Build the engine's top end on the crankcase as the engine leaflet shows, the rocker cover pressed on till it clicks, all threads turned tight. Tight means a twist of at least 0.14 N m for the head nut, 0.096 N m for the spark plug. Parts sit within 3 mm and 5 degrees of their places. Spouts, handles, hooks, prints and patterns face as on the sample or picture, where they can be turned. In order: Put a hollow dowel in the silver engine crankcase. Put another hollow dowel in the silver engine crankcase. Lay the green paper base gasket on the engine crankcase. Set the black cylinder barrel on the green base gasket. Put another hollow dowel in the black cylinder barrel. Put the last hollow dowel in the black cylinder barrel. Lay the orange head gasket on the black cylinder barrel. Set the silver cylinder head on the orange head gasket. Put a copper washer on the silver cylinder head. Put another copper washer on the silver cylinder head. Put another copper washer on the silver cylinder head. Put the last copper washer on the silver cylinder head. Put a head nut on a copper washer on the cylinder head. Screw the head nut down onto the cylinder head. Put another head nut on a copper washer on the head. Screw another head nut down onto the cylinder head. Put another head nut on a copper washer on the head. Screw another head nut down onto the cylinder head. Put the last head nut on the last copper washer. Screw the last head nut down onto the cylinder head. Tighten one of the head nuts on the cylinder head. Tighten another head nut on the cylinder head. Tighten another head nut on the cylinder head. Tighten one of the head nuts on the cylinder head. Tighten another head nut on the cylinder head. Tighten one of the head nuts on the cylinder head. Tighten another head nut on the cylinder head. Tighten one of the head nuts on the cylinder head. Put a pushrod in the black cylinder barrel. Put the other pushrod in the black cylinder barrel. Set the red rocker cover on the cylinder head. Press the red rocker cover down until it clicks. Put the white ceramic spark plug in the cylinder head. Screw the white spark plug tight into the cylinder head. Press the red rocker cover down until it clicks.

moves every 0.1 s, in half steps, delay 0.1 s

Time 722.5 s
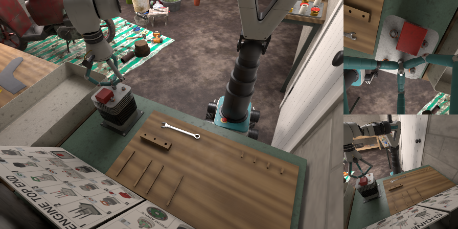C551 R434623382500600500418500558011t500489666i511506667m491506667e442559474

R504498502500354500500
R504496502500352500500e499498502
R504496502499352502500
R502496501499352502500
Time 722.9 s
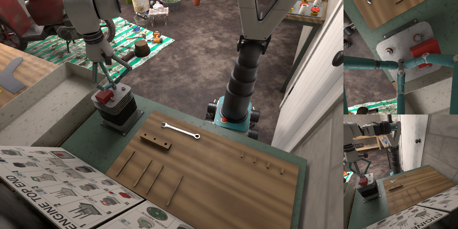C551 R434623382500600500402500481012t500488666i511506667m490507666e442559474

R502498501500352500500
R502498501500352500500
R504498502500350500500
R504496502500350500500
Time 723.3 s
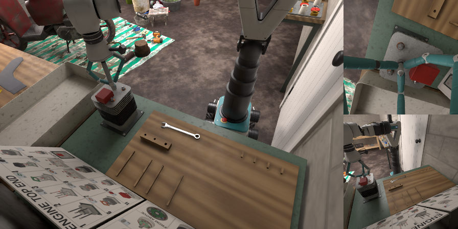C551 R434623382500600500448500415012t500488666i511506667m490507666e442559474

R504496502499352502500m499500500e498494499
R504496502499352502500
R503496499499352502500
R504498502500352500500t500499501m500500501
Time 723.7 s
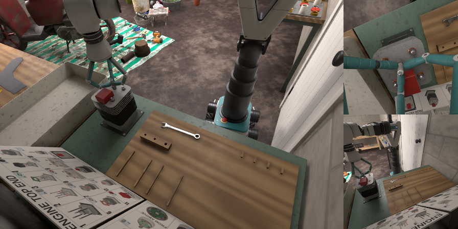C551 R434623382500600500528500404012t500488666i511506667m489507666e442559474

R502498501502352501500
R502498501502352501500
R504496502499350502500
R504496502499350502500m499500500
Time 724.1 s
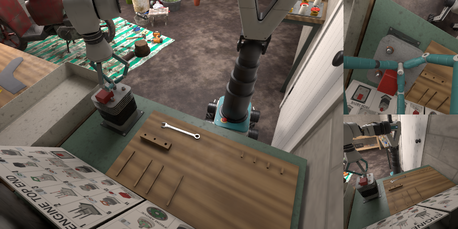C551 R434623382500600500590500456013t500487667i511506667m489507667e442559474

R504496502500352500500
R502498501500352500500
R503498499500352500500e499498502
R504498502499352502500
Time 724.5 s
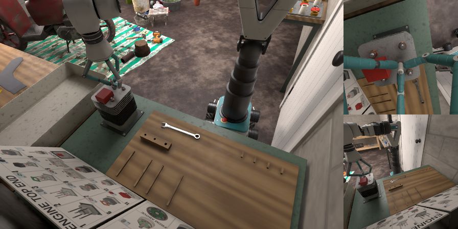C551 R434623382500600500593500536013t500487667i511506667m488507667e442560474

R504496502499352502500
R504496502499358502500
R502496501500396500500
hold
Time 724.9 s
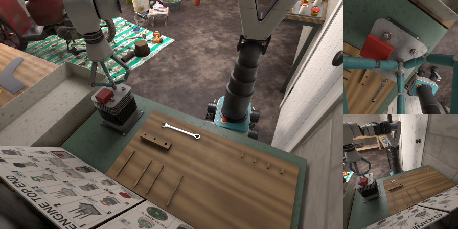C551 R434623382500600500538500592013t500487667i511506667m488507667e442559474

hold
hold
R504498502
hold
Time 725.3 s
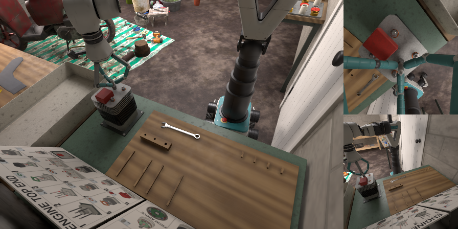C551 R434623382500600500522500597013t500487667i511506667m488507667e442559474

hold
Rt500502500i498499500m502499500
R502496501500510500500t500504500i496498500m504498500
R502496501500550500500
R504496502500594500500t500499500i501500500m504498500
R504498502500626500500t500502499i498498499m502498499
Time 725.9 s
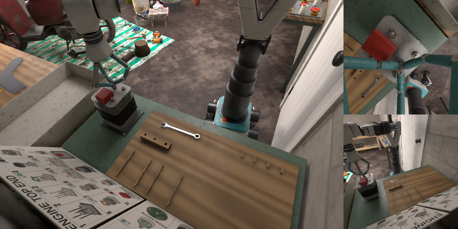C551 R434623382500600500536500593008t500490667i509506668m491506668e442559474

R504498502500640500500t500506496i492496495m506495495e499496502
R502498501500646500500t500511493i487493492m510493492
R502496501500648500500t500511493i487493492m511492492
R504496502500648500500
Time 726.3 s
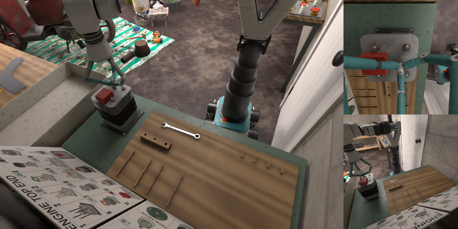C551 R434623382500600500591500542006t500490666i508505667m493505667e442559474

R504496502500648500500
R504496502500648500500
R504496502500650500500
R504496502500650500500
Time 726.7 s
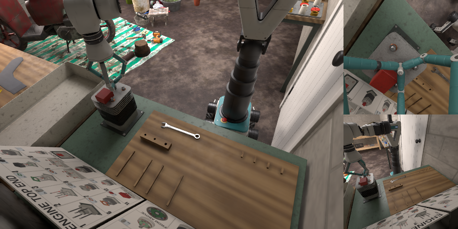C551 R434623382500600500592500462006t500490666i508504667m492505667e442559474

R504494502500648500500e498496499
R504494502500648500500
R504494502500648500500
R504494502500650500500
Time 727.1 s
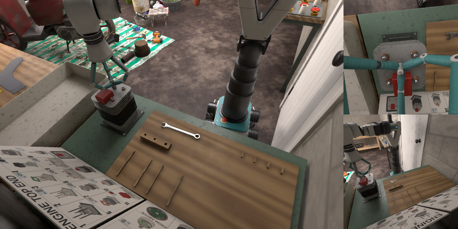C551 R434623382500600500534500406006t500490666i508504667m492505667e442559474

R504494502500648500500
R504494502500648500500
R505494503500648500500
R505494503500650500500
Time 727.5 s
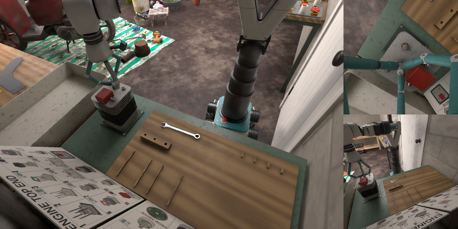C551 R434623382500600500454500411006t500491666i508505667m492505667e442559474

R505494503500650500500e499496502
R504494502500648500500
R504494502500648500500
R504494500500648500500
